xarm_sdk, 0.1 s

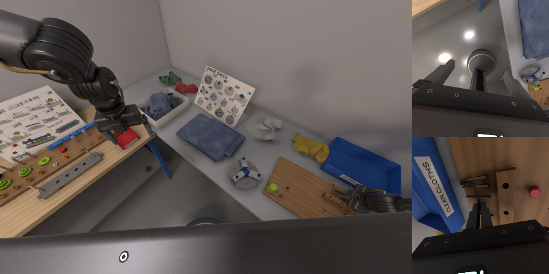R 262 -704 42, 37 -24 -90, -70 56 -44, 5. L 431 238 369, 0 0 -100, 22 -97 0, 110. Base. Camera 124 -4 761, 60 -3 -80, -6 -100 0
right.set_servo_cartesian([262.1, -703.5, 41.9, -153.8, 2.2, -127.2])
right.set_gripper_position(42)
left.set_servo_cartesian([430.7, 237.8, 369.1, 179.8, 0.1, 12.9])
left.set_gripper_position(850)
base.move(0.0, 0.0, 0.0)

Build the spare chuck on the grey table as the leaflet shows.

right.set_servo_cartesian([262.1, -703.8, 38.6, -153.7, 2.9, -127.2])
right.set_gripper_position(2)
left.set_servo_cartesian([431.0, 238.1, 369.0, 179.8, 0.1, 12.9])
base.move(0.0, -0.1, 0.0)
